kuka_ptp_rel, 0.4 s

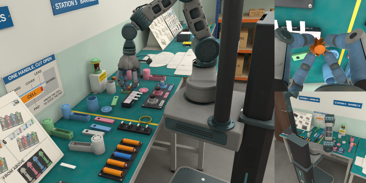R joints 73 -103 13 116 -7 46 -26, 404 49 120, 3 12 -99, 48 87 12, 32, tips 0 -27 156, 25 0 157, 0 25 157, -26 0 157. Torso joints 573. Base. Camera -200 849 592, 51 -73 -45, -84 -54 -8

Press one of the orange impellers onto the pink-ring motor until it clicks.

PTP_REL {A1 12.97, A2 0.06, A3 -4.35, A4 9.12, A5 0.41, A6 -3.86, A7 -11.14}
GRIP(17.7)
